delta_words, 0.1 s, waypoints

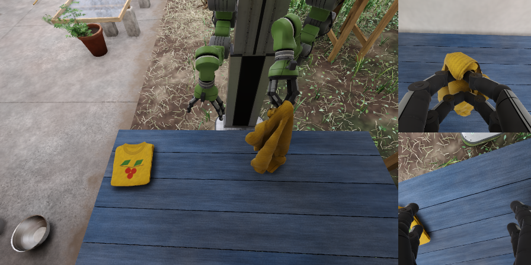R -11 680 559, -5 100 -7, 95 2 -32, 126, tips 18 -74 147, 18 74 147, -18 74 147, -18 -74 147. L 259 554 471, -4 67 -74, -100 0 5, 0, tips 18 2 147, 18 -13 147, -18 -5 147, -18 5 147. Base. Camera 1750, -5 83 55, 100 6 0

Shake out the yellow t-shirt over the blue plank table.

R right 0 cw 1m500500500 L right 8 up 30 near 9 tipnear 4t500473482i500541474m500537474r500463474 B500500500
